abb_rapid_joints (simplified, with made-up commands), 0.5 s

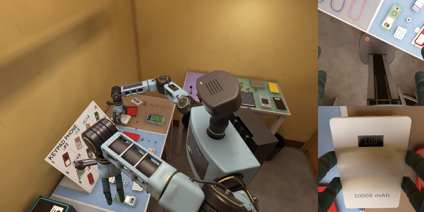R joints 49 80 -56 79 -96 81 -63, 438 -550 54, 1 -1 -100, -50 -86 0, 71, tips 18 -44 131, 19 44 131, -19 44 131, -19 -43 131. L joints 149 19 -123 83 -36 92 -41, 440 84 394, 0 0 -100, 0 -100 0, 112, tips 19 66 131, 19 -66 131, -19 -66 131, -19 66 131. Torso joints 733. Base. Camera 356 395 965, -15 -73 -66, -98 20 0
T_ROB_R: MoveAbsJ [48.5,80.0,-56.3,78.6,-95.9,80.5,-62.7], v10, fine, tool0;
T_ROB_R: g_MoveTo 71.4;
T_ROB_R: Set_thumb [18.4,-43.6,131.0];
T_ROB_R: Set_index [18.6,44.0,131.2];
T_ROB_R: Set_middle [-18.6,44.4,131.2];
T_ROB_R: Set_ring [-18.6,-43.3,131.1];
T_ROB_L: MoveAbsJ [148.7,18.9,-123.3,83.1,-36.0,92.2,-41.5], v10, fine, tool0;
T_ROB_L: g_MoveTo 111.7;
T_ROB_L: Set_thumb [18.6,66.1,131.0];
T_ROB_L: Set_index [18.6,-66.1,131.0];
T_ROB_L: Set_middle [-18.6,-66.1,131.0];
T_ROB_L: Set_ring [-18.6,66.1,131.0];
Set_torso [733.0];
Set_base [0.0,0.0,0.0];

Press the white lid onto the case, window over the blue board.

T_ROB_R: MoveAbsJ [40.7,112.8,-66.1,112.8,-82.4,62.0,-60.4], v300, fine, tool0;
T_ROB_R: g_MoveTo 56.9;
T_ROB_R: Set_thumb [18.4,-21.3,128.3];
T_ROB_R: Set_index [18.6,8.6,124.1];
T_ROB_R: Set_middle [-18.6,9.1,125.0];
T_ROB_R: Set_ring [-18.6,-7.7,124.0];
T_ROB_L: MoveAbsJ [148.6,18.8,-123.3,83.0,-36.1,92.1,-41.6], v10, fine, tool0;
Set_base [0.1,0.0,0.0];
